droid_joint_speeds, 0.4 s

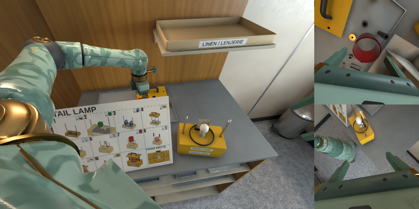R joints 91 24 -80 55 -102 107 70, 572 -122 289, -16 47 -87, 95 31 0, 110. L joints 87 67 -101 91 112 -87 23, 450 429 136, -2 0 -100, -46 -89 1, 110. Torso joints 409. Base. Head 39 46. Camera 106 51 618, 54 44 -72, 63 -78 0

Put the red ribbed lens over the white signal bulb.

[0.00, 0.00, 0.00, 0.00, 0.00, 0.00, 0.00, 0.00, -0.05, -0.02, 0.00, -0.03, -0.04, 0.07, -0.02, 0.00, 0.000, 0.000, 0.000, 0.000, 0.00, 0.00]
